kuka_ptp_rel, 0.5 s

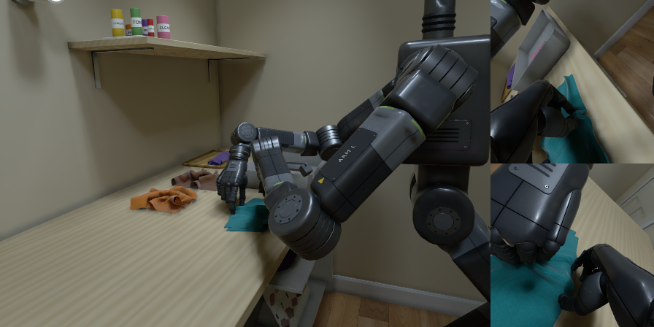R joints 50 12 -47 73 69 -78 -51, 490 8 815, -2 0 -100, 0 100 0, 30, tips 16 17 124, 15 80 125, 6 43 74, -10 40 65, -21 39 59. L joints 40 28 -56 110 57 -68 -32, 385 3 816, 18 -1 -98, -1 100 -1, 0, tips 14 -42 124, 16 -56 126, 7 -45 63, -10 -43 56, -22 -41 51. Torso joints 295. Base. Camera 84 926 1191, 37 -90 -24, -93 -38 -2

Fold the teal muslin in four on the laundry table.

R: GRIP(0.0)
R: SET_thumb({thumb_x 0.3, thumb_y 9.4, thumb_z -0.8})
R: SET_index({index_x 0.6, index_y -9.1, index_z -1.2})
R: SET_middle({middle_x 0.3, middle_y 0.0, middle_z -3.9})
R: SET_ring({ring_x 0.1, ring_y -0.1, ring_z -3.8})
R: SET_little({little_x 0.6, little_y 0.9, little_z -3.7})
